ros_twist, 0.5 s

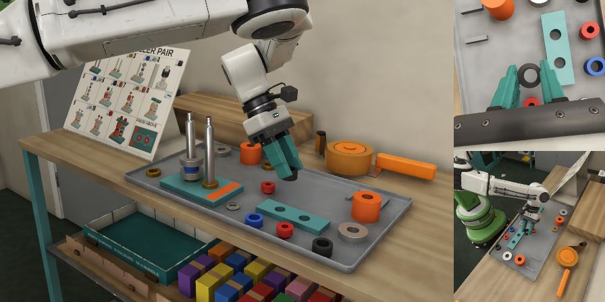R 856 -56 80, 10 -53 -84, -98 -18 0, 32. Camera 247 -585 432, 60 71 -37, 76 -64 0

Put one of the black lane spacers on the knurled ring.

twist: {linear: {x: -0.080, y: 0.142, z: 0.183}, angular: {x: 0.00, y: 0.00, z: 0.00}}
gripper: {position: 0.022}
